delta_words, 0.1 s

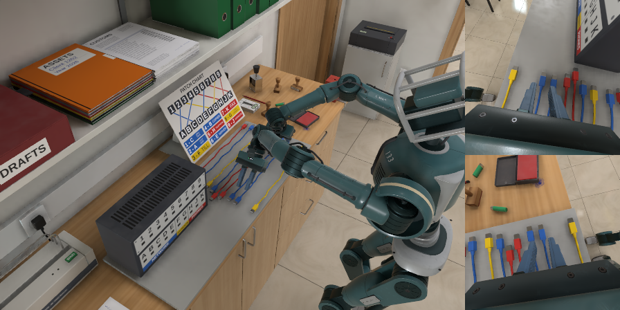R 221 1084 1336, 29 85 43, 84 -1 -55, 25. L 37 1080 1051, -34 77 -54, -84 1 54, 25. Base. Camera 1150, 0 66 75, 100 0 0

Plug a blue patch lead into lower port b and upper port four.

R right 3 down 6 away 4 tipaway 0 close 3 L left 4 down 7 near 5 tipaway 0 close 3
